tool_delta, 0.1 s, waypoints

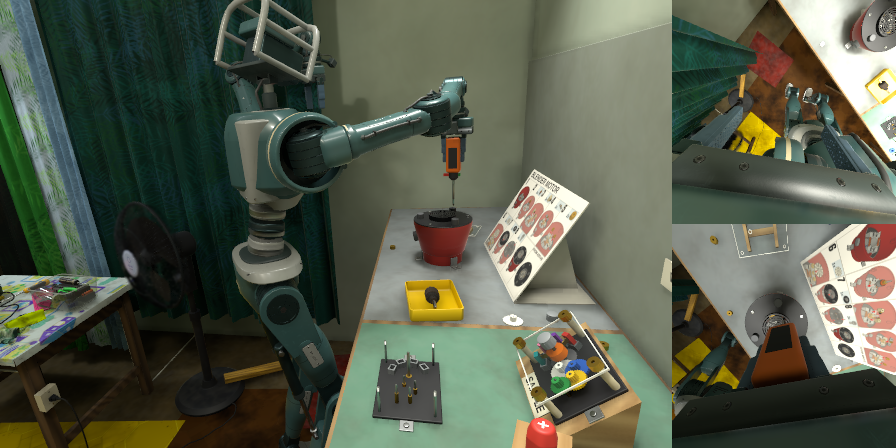R 352 208 1236, 0 100 -1, 91 0 -41, 42. L -72 18 1406, 0 100 0, 39 0 -92, 110. Base. Camera 541, -2 30 95, 100 8 0

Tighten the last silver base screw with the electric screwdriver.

R491526503500500497490 L500500500 B500500500
